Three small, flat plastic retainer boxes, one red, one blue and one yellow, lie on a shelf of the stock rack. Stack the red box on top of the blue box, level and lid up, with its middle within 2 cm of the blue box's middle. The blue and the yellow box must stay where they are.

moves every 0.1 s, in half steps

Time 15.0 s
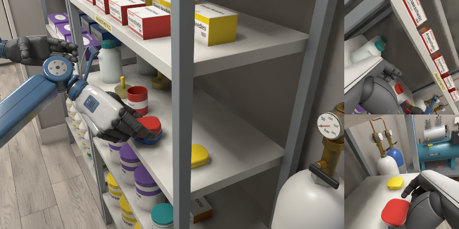C531 R474628449567567531541501409061t521510677i521623678m509562603r486558590l469556581e355619373 L398591505568496426427489433136t521515675i530352677m506351678r482350673l460353646e226610519

R447484477501500496500
R431480470i500503500r500500503l501500502
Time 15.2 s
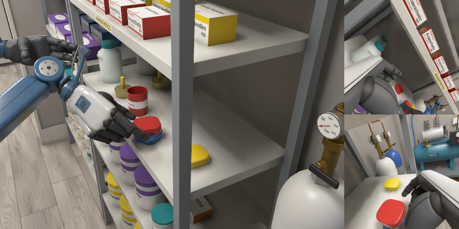C531 R469626446568566531541500409067t521506677i522627678m508562605r486558592l470555584e351619370 L398591505568496426426489433136t521515675i530352677m506351678r482350673l460353646e226610519

R418476463501500496500m500500501r500499502l500500501
R410474459501502496500e439492447
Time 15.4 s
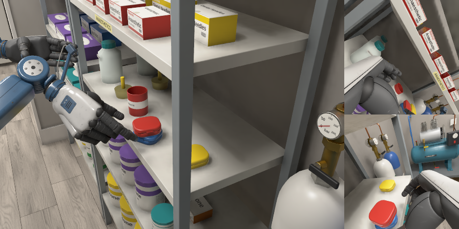C531 R460624442569565532541500409068t521505677i522627678m508562605r486557594l470556584e345618365 L398591505568496426426489433136t521515675i530352677m506351678r482350673l460353646e226610519

R414476462501502496500e443490450
R425478469e449490457
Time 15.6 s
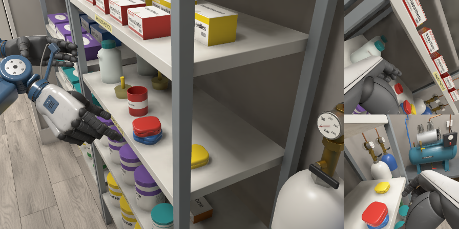C531 R454621440570564532541500409068t521505677i522627678m508562606r486557594l469555584e339617360 L398591505568496426426489433136t521515675i530352677m506351678r482350673l460353646e226610519

R440484474500500498500
R455486481
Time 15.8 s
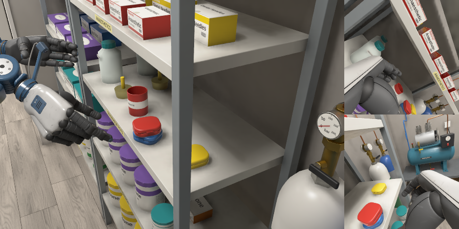C531 R446619436570564532541500409068t521505677i522627678m508562606r486557594l469555584e334616356 L398591505568496426426489433136t521515675i530352677m506351678r482350673l460353646e226610519

R474492489
hold
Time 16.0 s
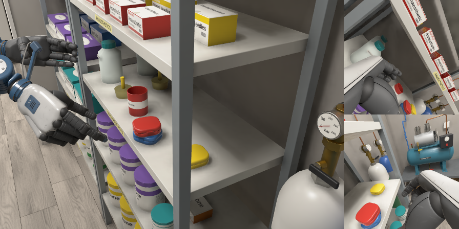C531 R444619435570564532541500409068t521505677i522627678m508562606r486557594l469555584e332616354 L398591505568496426426489433136t521515675i530352677m506351678r482350673l460353646e226610519

hold
hold
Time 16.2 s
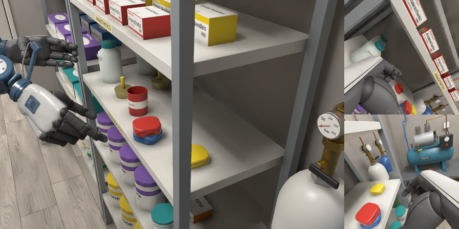C531 R444619435570564532541500409068t521505677i522627678m508562606r486557594l469555584e332616354 L398591505568496426427489433136t521515675i530352677m506351678r482350673l460353646e226610519

hold
R496498499
hold
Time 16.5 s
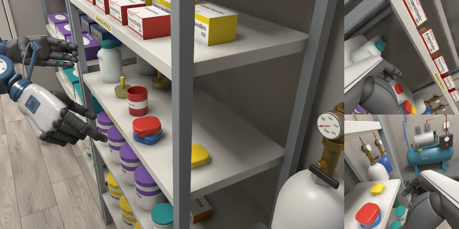C531 R444619435570564532541500409068t521505677i522627678m508562606r486557594l469555584e332616354 L398591505568496426427489433136t521515675i530352677m506351678r482350673l460353646e226610519

hold
hold
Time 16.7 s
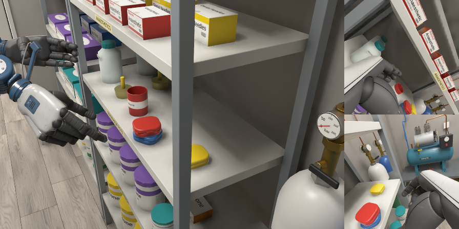C531 R444619435570564532541500409068t521505677i522627678m508562606r486557594l469555584e332616354 L398591505568496426427489433136t521515675i530352677m506351678r482350673l460353646e226610519

hold
hold
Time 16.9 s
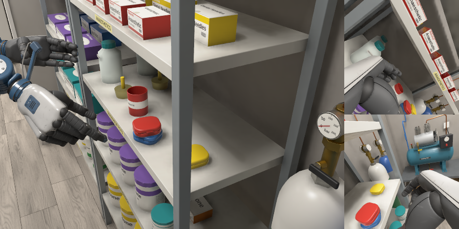C531 R444619435570564532541500409068t521505677i522627678m508562606r486557594l469555584e332616354 L398591505568496426427489433136t521515675i530352677m506351678r482350673l460353646e226610519

hold
hold
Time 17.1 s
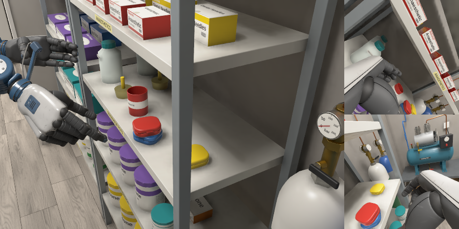C531 R444619435570564532541500409068t521505677i522627678m508562606r486557594l469555584e332616354 L398591505568496426427489433136t521515675i530352677m506351678r482350673l460353646e226610519

hold
hold
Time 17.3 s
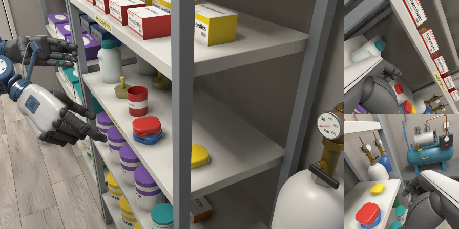C531 R444619435570564532541500409068t521505677i522627678m508562606r486557594l469555584e332616354 L398591505568496426427489433136t521515675i530352677m506351678r482350673l460353646e226610519

done
